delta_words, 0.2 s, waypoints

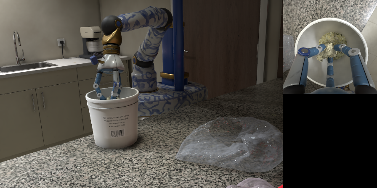R -119 246 913, -6 94 -34, -50 26 83, 28, tips 0 -22 147, 17 11 147, -20 13 148. Camera 404, -1 25 97, 100 5 0

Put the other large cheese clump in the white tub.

R down 41 tipaway 1 tipright 1 close 15t500504499i500500500m502497499
